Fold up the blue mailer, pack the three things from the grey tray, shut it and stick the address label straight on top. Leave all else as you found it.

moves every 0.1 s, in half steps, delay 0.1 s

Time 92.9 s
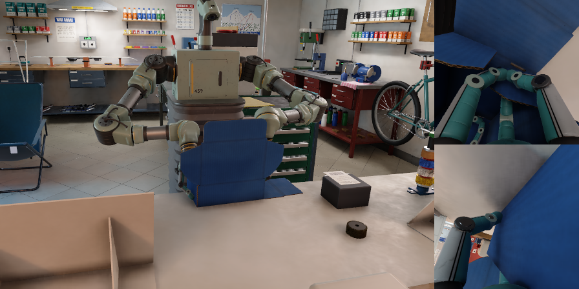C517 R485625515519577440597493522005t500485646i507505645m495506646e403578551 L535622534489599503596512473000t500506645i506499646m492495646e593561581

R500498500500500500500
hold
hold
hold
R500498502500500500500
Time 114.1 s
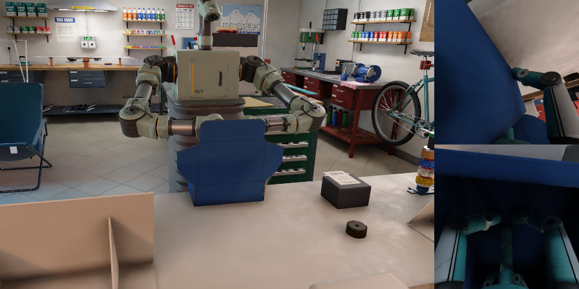C517 R499628526500600499522501597023t500480643i517509643m483509644e430567539 L537625530515581443594506533008t500515645i510494643m495493642e594571587

Rt500486504i509506503m492505503
R502510491t500486504i509506503m492505503 L506500490
R512510474502498501500t500486504i508505503m492505503 L517500475500498500500
R524510455t500487504i508505503 L529498458498496500500
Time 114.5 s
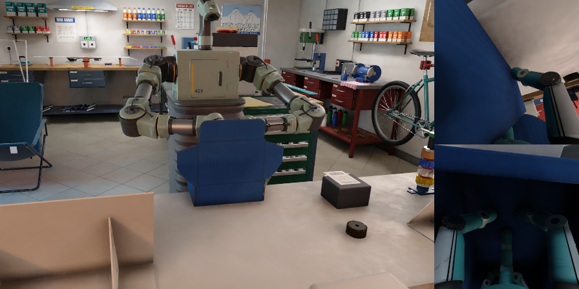C517 R499627527500600499522501597035t500474645i522513645m479513645e430566539 L537625530515581443594506533007t500515645i510494643m495493642e594571587

R531510443500496500500i507503503m492503503 L538498445
R536510436500496500500m493503503 L541498440498494500500
R538510435500494500500 L542496438
R532510445 L538496447500494498500t500496499m499506500
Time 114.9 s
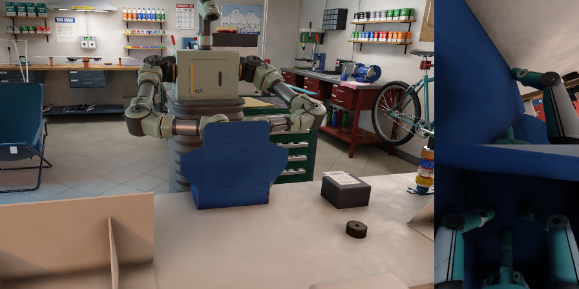C517 R503627519500600500521500598041t500471647i524515646m476515647e436566538 L541625524515581444594506534008t500515645i510493643m496492642e595569587

R520510462 L526496465
Rt500492503
Rt500492502i505502502 L506496492
hold
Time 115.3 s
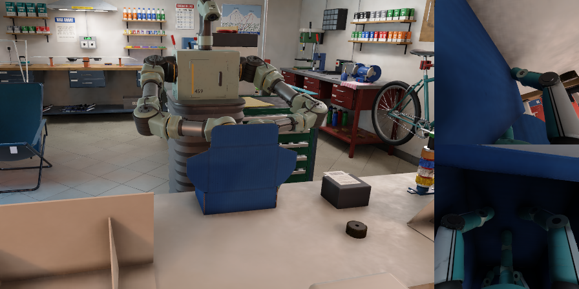C517 R508627513500600500519500598043t500470647i525515647m475515647e442565538 L546624517517581444593506536008t500514645i510493643m496492643e595567586

Rt500493501i504501502m495501501 Lt500495498i498502499m500507498
Rt500494501m496501501
Rt500495501i503501502 B502497500
Rt500496501 B507489500
B515476499
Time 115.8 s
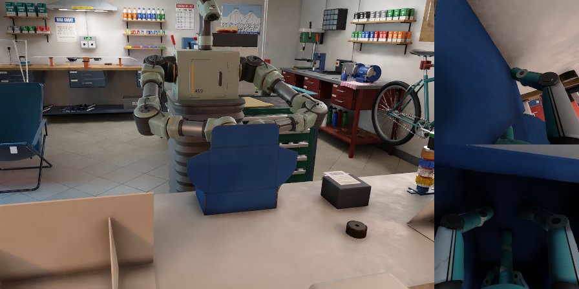C517 R508627512500600500519500598044t500469648i525515647m474515647e442565538 L546624517517581444593506536007t500514645i510493643m496492643e595567586

Rt500498500i504500501m498501500 L494498493500500500500 B522463498
Rm499501500 B528453498
Rt500499500m500501500 B532448498
Rt500501500i504499501 B532448498
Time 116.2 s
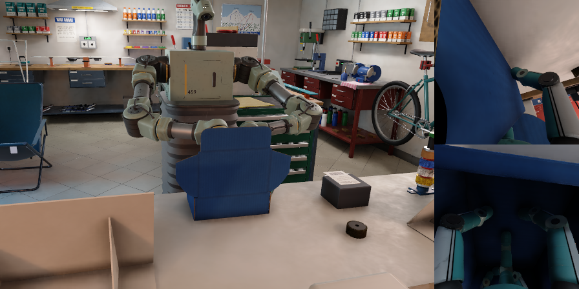C517 R498627501500600499519500598045t500468648i524515647m473515647e431565528 L536624506516581444593506536007t500515646i510494643m495493643e584567575

Rm501500500 Lm499506499 B529453498
Rt500502499m502500500 B523462498
Rt500502499i504498501m502499500 B516474499
R499510506t500503499i504497501m503499500 B508487499
